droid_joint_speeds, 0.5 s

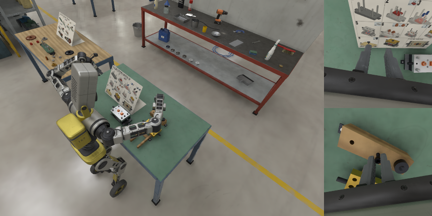R joints 88 30 -97 70 -89 82 0, 552 -192 934, 0 0 -100, 63 -77 0, 12. L joints 100 87 -65 120 -83 92 23, 389 358 1170, 49 -10 -87, -21 -98 0, 28. Torso joints 437. Base. Camera -159 -758 2108, 51 39 -77, 67 -74 7

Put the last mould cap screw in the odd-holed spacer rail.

[0.15, 0.01, 0.06, 0.03, 0.07, 0.17, 0.01, 1.00, 0.00, 0.00, 0.00, 0.00, 0.00, 0.00, 0.00, 0.75, 0.000, 0.000, 0.000, 0.000]
